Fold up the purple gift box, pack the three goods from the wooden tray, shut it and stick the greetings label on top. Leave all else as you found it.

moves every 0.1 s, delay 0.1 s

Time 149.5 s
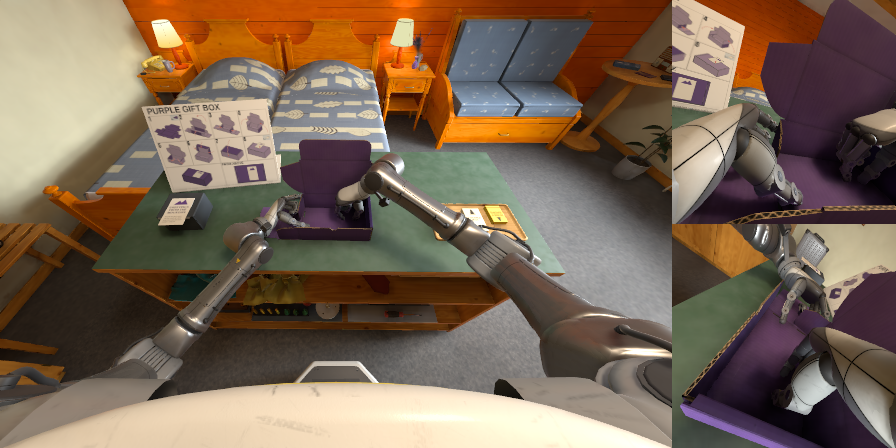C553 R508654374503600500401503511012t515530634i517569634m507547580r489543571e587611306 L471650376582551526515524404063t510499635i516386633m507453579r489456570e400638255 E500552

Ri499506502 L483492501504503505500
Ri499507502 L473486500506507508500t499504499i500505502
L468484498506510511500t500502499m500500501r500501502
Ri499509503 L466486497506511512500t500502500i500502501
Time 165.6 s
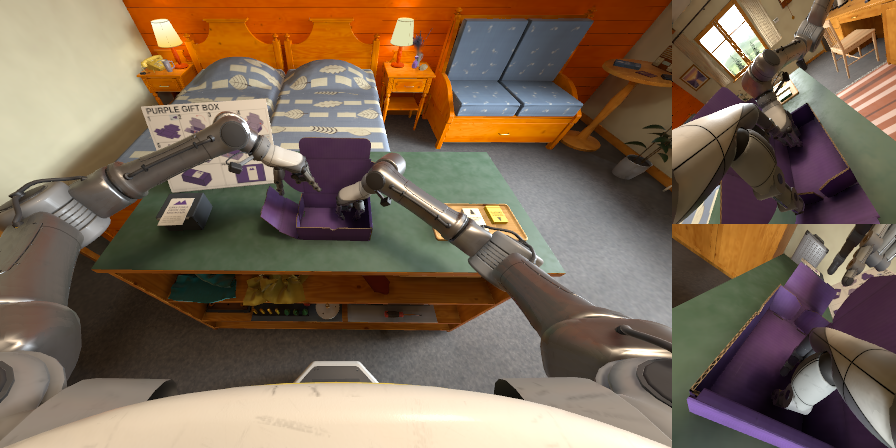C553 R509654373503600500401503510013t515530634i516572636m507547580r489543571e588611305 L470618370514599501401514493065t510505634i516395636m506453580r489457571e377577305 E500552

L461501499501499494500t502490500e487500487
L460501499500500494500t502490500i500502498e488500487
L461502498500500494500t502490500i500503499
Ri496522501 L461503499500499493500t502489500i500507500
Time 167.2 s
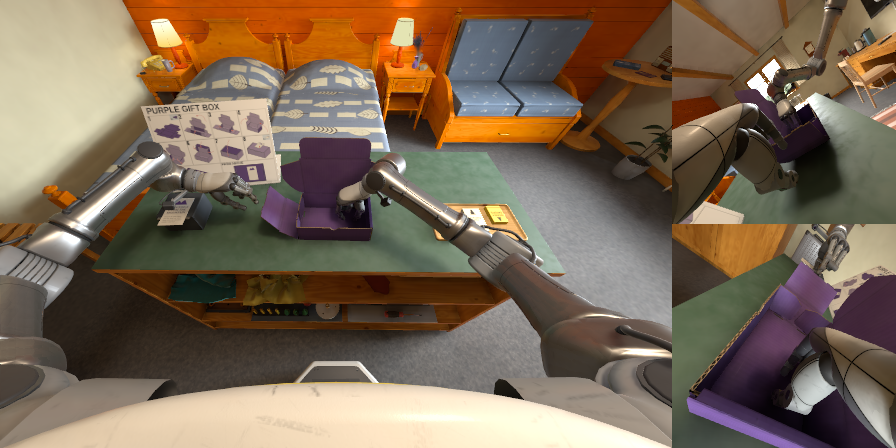C553 R509654373503600500401503510013t515530634i516572635m507547580r489543571e588611305 L429634369552585505415552493024t514478635i517422636m507453580r489457571e365591282 E500552

L519503499
L522495499500500503500
L523492499500500506500
L524493500500500507500
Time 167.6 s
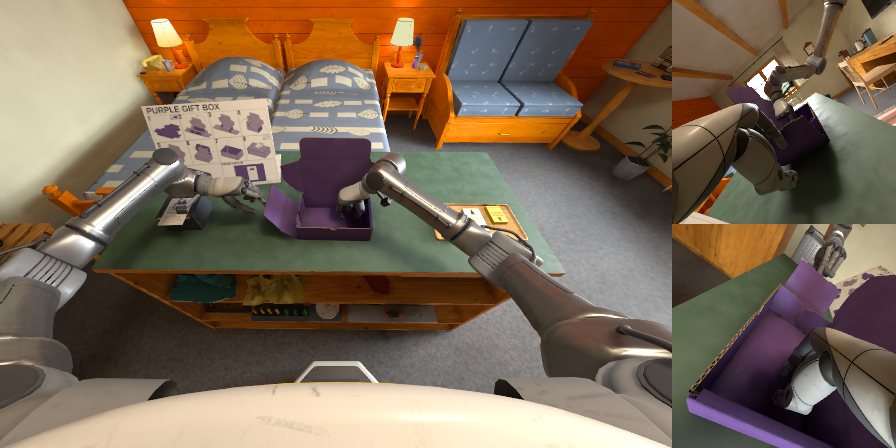C553 R509654373503600500401503510013t515530634i516572635m507547580r489543571e588611305 L437636369552586504415552493023t514477634i517422636m507453581r489457571e367594283 E500552

L525496499499500507500e509491519
L526497499499500505500e510492519
L526497499500499503500i499500500
L527497499
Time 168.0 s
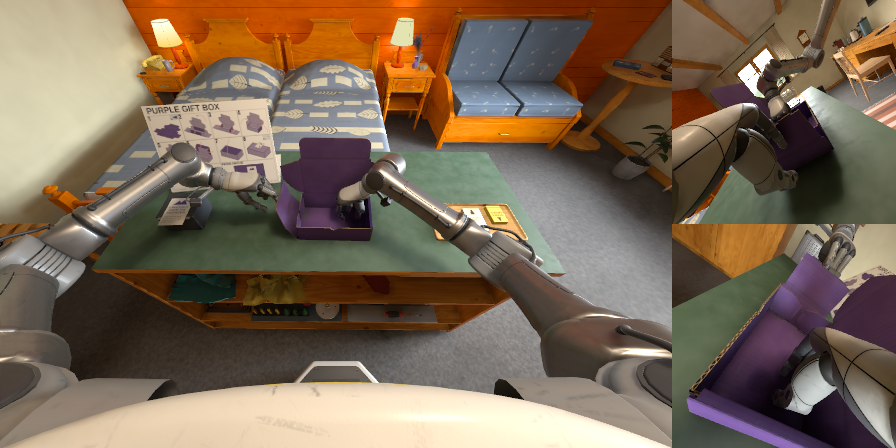C553 R509654373503600500401503510013t515530634i516572635m507547580r489543571e588611305 L447633369543590503410543493023t514477634i517422636m507453581r489457571e367590287 E500552

L528496499
Ri497521501 L528498500
L527501499
L525506499
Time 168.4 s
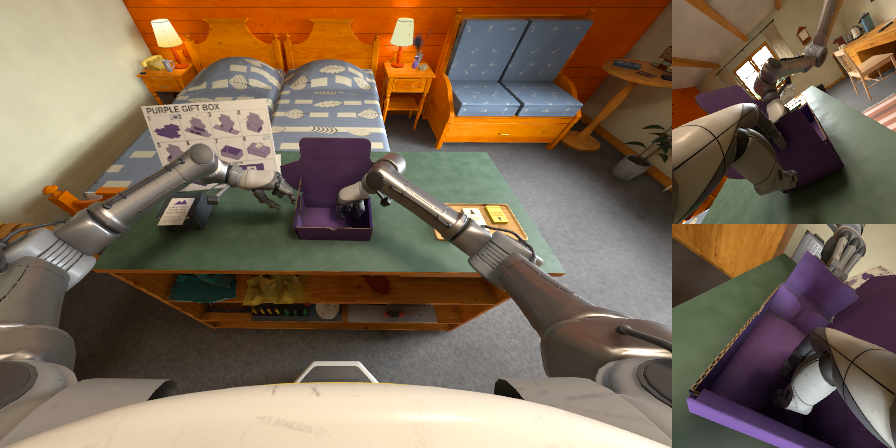C553 R509654373503600500401503510013t515530634i516572635m507547580r489543571e588611305 L459631368542591504410542492023t514477634i516422636m507453581r489457571e370590291 E500552

L521510499i500498500
L516513499i500495500
L512516499500500500500
Ri497521502 L506517501500500501500i499495500
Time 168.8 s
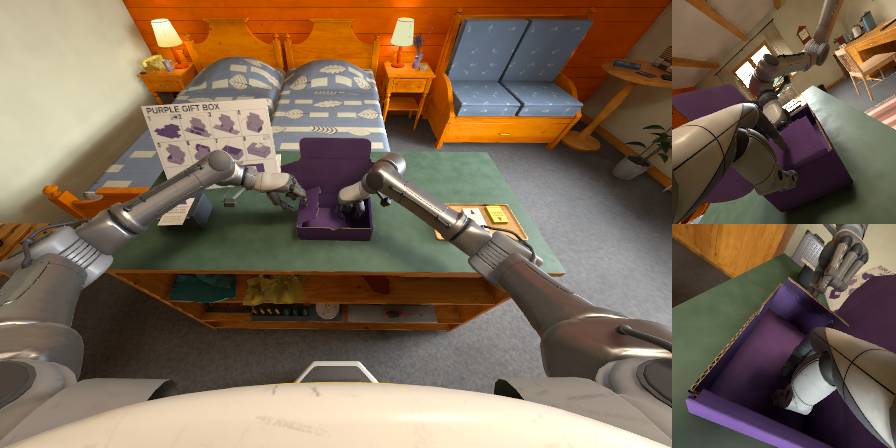C553 R509654373503600500401503510013t515530634i516572635m507547580r489543571e588611305 L468634368542591504410542492022t514477634i516424635m507453581r489457571e374593294 E500552

L502517502500500502500i499496500e514504511
L500517502e512503510
L499518501t500497500i500502500m500500499
L499520500500500501500t500493499i501508499m500500497r500499498
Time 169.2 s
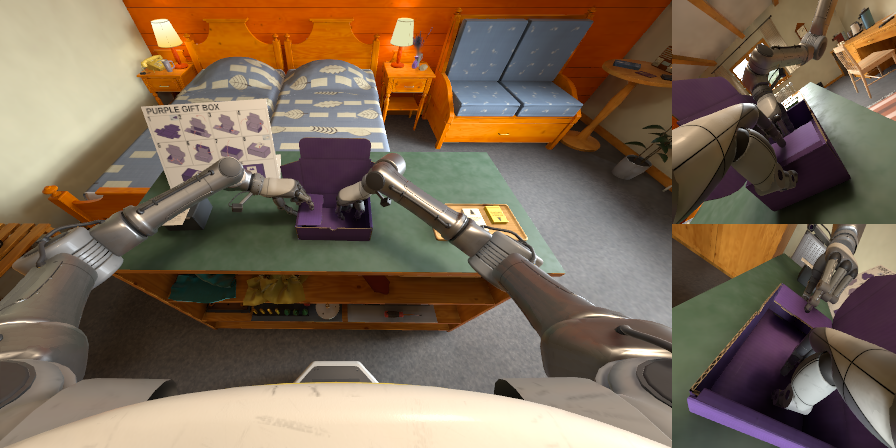C553 R509654373503600500401503511013t515530634i516572635m507547580r489543571e588611305 L470640369541591503409541492025t514477634i516418635m507453581r489457571e377595295 E500552

L499518500500500503500t500493499r500500497
L500515500500500505500t500494499i501506500m500500497r500500497
Ri497520502 L502510499500500506500t500495499m500500497r500499497
L502510499499500507500t500496499m500500498
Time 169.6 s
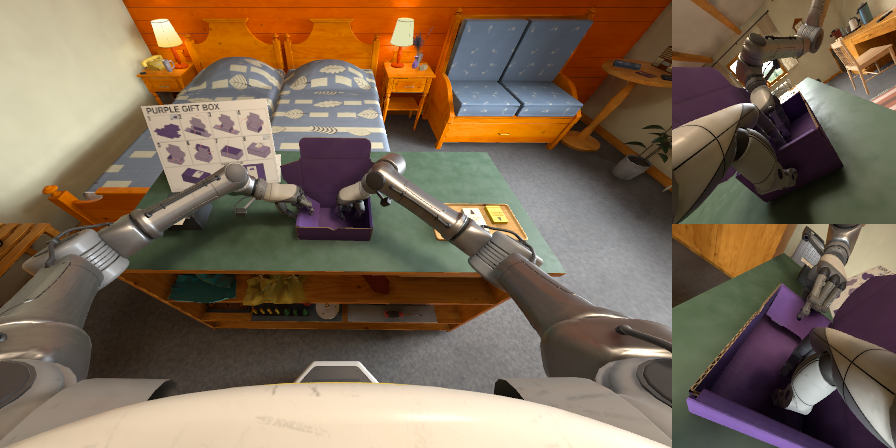C553 R509654373503600500401503511013t515530634i516572635m507547580r489543571e588611305 L470646369538593504408538492020t515474633i517423634m507453576r489457568e378596295 E500552

L502508499499500508500t500496500m500500498r500499498
L502501499499500508500t500496500m500500499r500500498
L503494499498500509500t500497500i499500500m500500499r500500498
Ri497520502 L504491500498500512500t500498500i500499500
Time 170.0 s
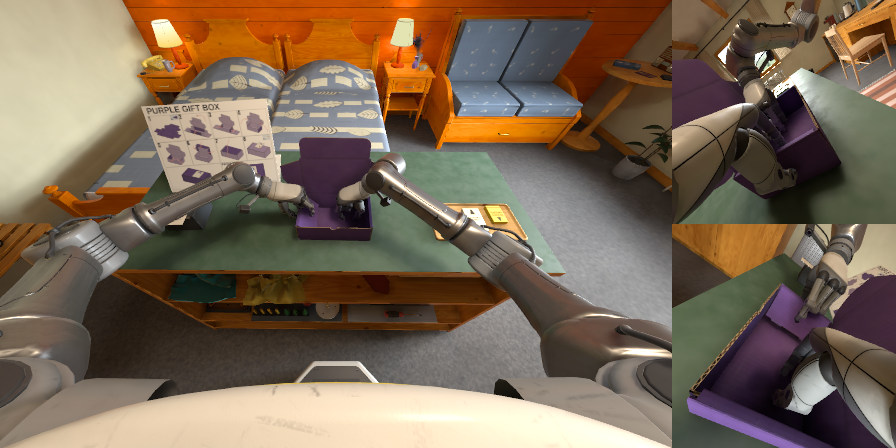C553 R509654373503600500401503511013t515530634i516572635m507547580r489543571e588611305 L471646369527596503404527492020t515474634i517424635m507452573r489455565e379593299 E500552

Ri497520502 L504492499499500516500t500498500i500498500m500500501
L504498500499500518500t500498500r500500502
L504503500499500519500t500499499i500499500m500501503
L503507500498500519500i500499500m500501503r500501503
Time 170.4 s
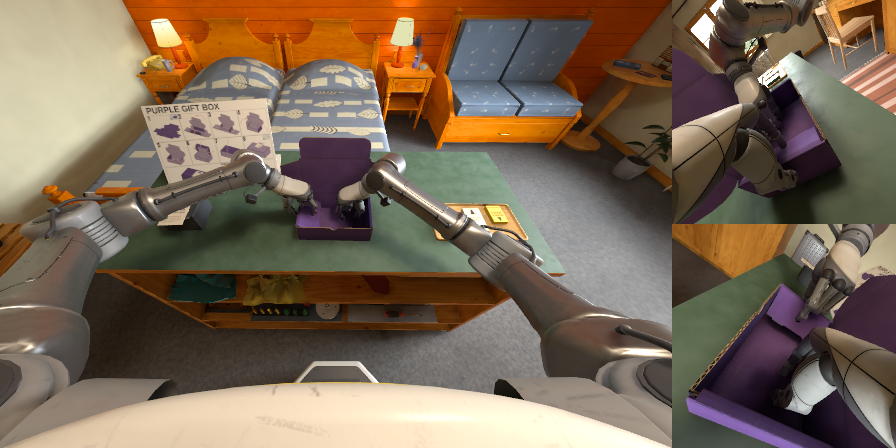C553 R509654373503600500401503510013t515530634i516572635m507547580r489543571e588611305 L472644369507600501401507492024t514477634i516422635m507452573r489455565e382585305 E500552

L501509500498500520500t501498500e528486525
L500511500499500519500t501493499i500502500e530488524
L500511500499500518500t501491499i500505500m500500499r500499499
L500510500499500514500m500500498
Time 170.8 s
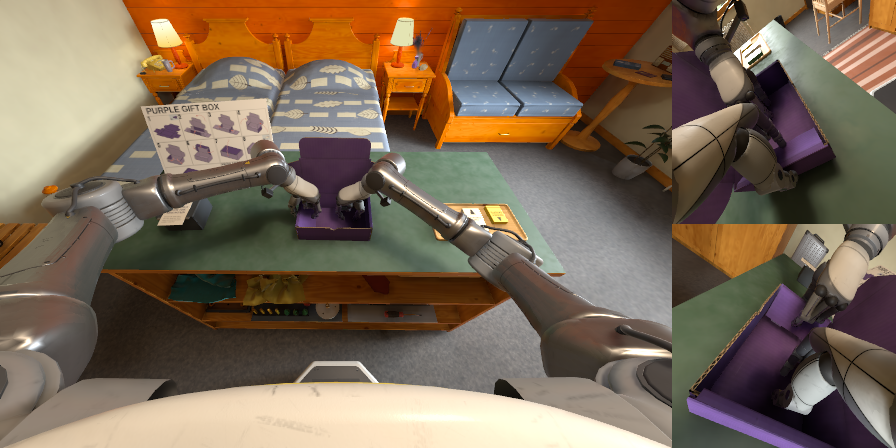C553 R509654373503600500401503511013t515530634i516572636m507547580r489543571e588611305 L471647369480598498402480492023t514476634i516421635m507453576r489456567e389580313 E500552

L499509500500500509500t501492499i501505500m500500497r500499498
L499507500500500505500t501492499m500500497r500499497
Lt501495499i499500500m500499497
Lt500497500i499498500m500499499
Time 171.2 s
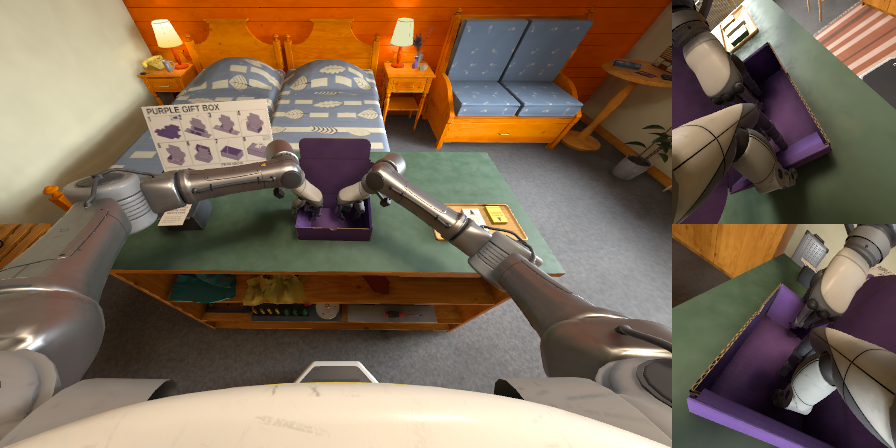C553 R509654373503600500401503511013t515530634i516572636m507547580r489543571e588611305 L471649369466594497406466492017t515473634i517427635m507453573r489455565e395579317 E500552

Lt501498500i500497500m500500501r500501501
Lt500499500i500497500m500500502r500501502
Lm500500503r500501503
Li500498501m500500503
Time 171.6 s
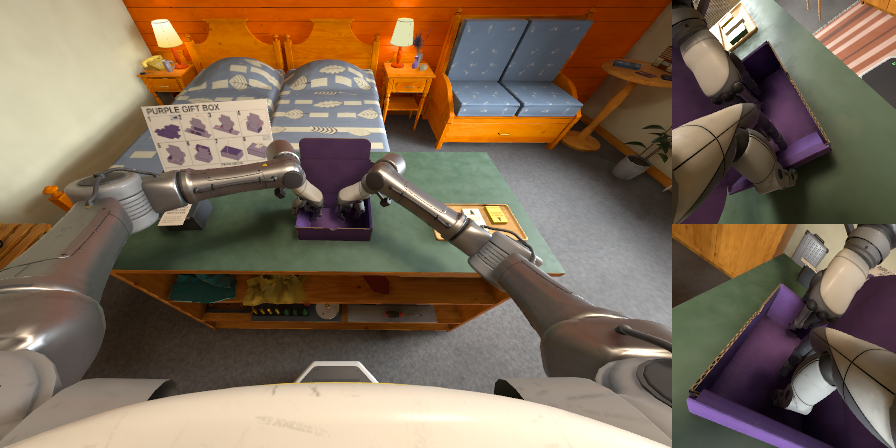C553 R509654373503600500401503511013t515530634i516572636m507547580r489543571e588611305 L471649369466594497406465492020t514475634i517424635m507453573r489455565e395579317 E500552

Lt501498500m500500503r500500502
L499502500t501493499i500503500r500500502
L498502501t502482496i501515497r500500501
L497502502t502478494i502520495m500500498r500500498
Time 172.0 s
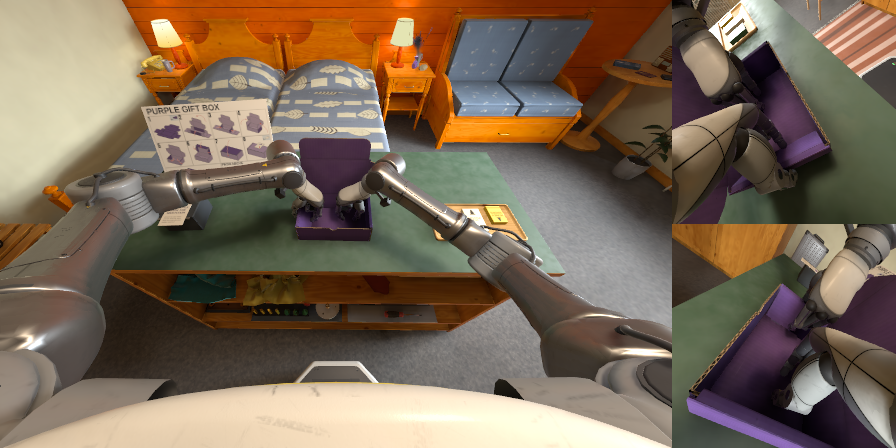C553 R509654373503600500401503510013t515530634i516572636m507547580r489543571e588611305 L471649369466594497406465492021t514475634i516422635m507453576r489456568e395579317 E500552

L497501501500500498500t502478494i502519495m500500497r500500497
L497500501500500497500t502478494i502516495m500500497r500500497
Ri496520501 L496499500500500496500t502477494i503517495m500500497r500499497
L496499500501500495500t502476493i503519494
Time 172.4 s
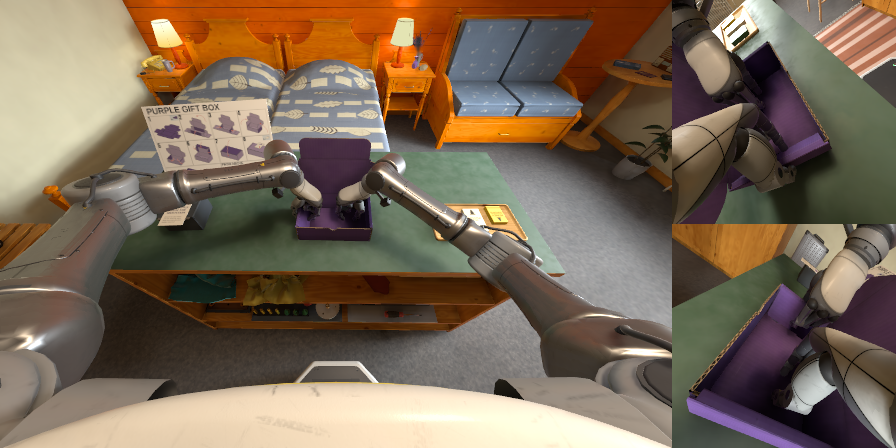C553 R509654373503600500401503511013t515530634i516572636m507547580r489543571e588611305 L470649369468595497406468492012t515469633i517429634m507453574r489456565e394579316 E500552

L496498500501500493500t502476492i503522493m500499498
L497497500501500493500t502475491i503523492r500500499
Ri497520502 L496497500500500493500t502474491i503523492m500500499
L496495500500499493500t502473490i504524491m500500499r500499499
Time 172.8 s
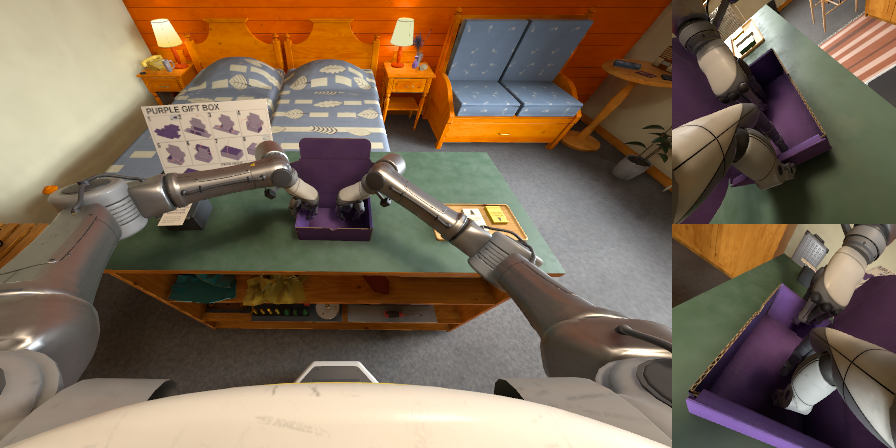C553 R509654373503600500401503510013t515530634i516571635m507547580r489543571e588611305 L469648369476597498403476492008t516466633i517431634m507452571r489455563e390580313 E500552

L496494500501500493500t503472489i505525490r500499499
L497494499501500494500t503471488i505526490m500499499
L497493498500500495500t503471487i503525489r500500499
L498493499500500496500t503470486i503526488m500500499
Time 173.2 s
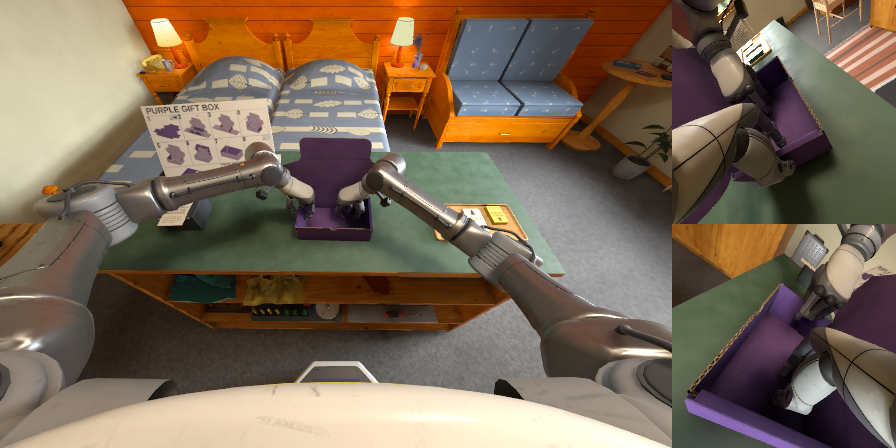C553 R509654372503600500401503510013t515530634i516571635m507547580r489543571e588611304 L468647369486599499401486492002t517462633i519436634m507452569r489454562e386581309 E500552

L498494499500500496500t503468485i504522490
Ri496521502 L498495499500500497500t503469485r500499499
Lt503468485i504524489
Lt503469485i504526487
